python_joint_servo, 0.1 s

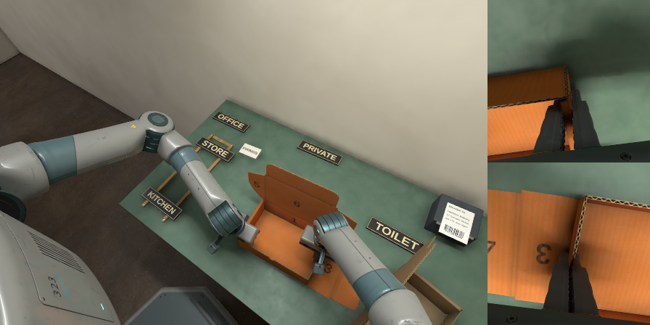R joints 79 39 -115 94 78 -59 47, 582 -256 15, 0 0 -100, -23 97 0, 2. L joints 64 10 -102 105 47 -88 114, 485 -31 24, 24 6 -97, -23 97 1, 10. Torso joints 815. Base. Camera 286 -339 946, 35 46 -81, 71 -70 -9
right.servo_j([1.387, 0.685, -2.015, 1.645, 1.357, -1.029, 0.816])
right.gripper.move(0.002)
left.servo_j([1.115, 0.178, -1.777, 1.835, 0.827, -1.541, 1.991])
left.gripper.move(0.010)
torso.move(0.815)
base.move(0.000, 0.000, 0.000)

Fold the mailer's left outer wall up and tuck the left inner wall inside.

right.servo_j([1.378, 0.681, -2.017, 1.635, 1.357, -1.023, 0.815])
right.gripper.move(0.000)
left.servo_j([1.095, 0.180, -1.789, 1.809, 0.806, -1.507, 1.979])
left.gripper.move(0.005)
torso.move(0.814)
